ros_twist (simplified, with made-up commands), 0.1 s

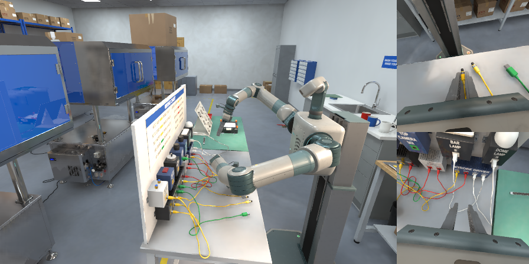R 574 -305 1056, 34 0 -94, 0 -100 0, 30. L 407 113 839, -62 1 -79, 1 100 0, 13. Base. Camera 542 1183 1623, 11 -93 -35, -99 -12 0

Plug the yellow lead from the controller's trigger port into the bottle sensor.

right_twist: {linear: {x: 0.000, y: 0.000, z: 0.000}, angular: {x: 0.00, y: 0.00, z: 0.00}}
right_gripper: {position: 0.030}
left_twist: {linear: {x: -0.004, y: -0.001, z: 0.072}, angular: {x: 0.00, y: 0.00, z: 0.00}}
left_gripper: {position: 0.000}
cmd_vel: {linear: {x: 0.000, y: 0.000}, angular: {z: 0.00}}
